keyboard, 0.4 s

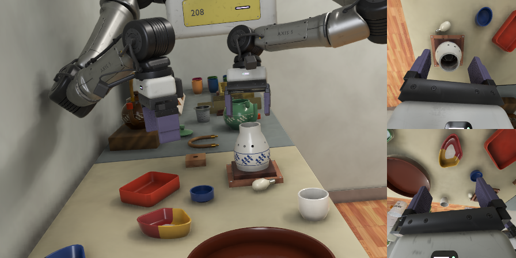R -83 215 823, 2 100 -1, -34 1 94, 94. L 109 251 1058, -8 92 -37, -98 0 21, 80. Base. Camera 424, -3 26 97, 99 10 0

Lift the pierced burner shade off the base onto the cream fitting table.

L> f28
